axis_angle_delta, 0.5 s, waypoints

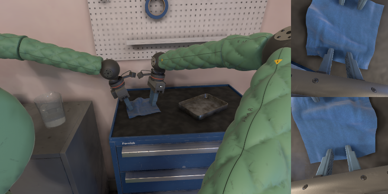R 771 58 981, -15 15 -98, 73 68 -1, 28. L 691 145 983, 23 -26 -94, -73 -68 0, 28. Camera 72 -256 1402, 80 40 -45, 43 -90 -4

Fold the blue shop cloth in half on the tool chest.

right position: -0.1 0.0 -0.9; rotation: 0.21 -0.33 0.92 1.0; gripper: 1.6
left position: -0.2 -0.1 -1.0; rotation: -0.04 -0.04 1.00 0.9; gripper: 1.6
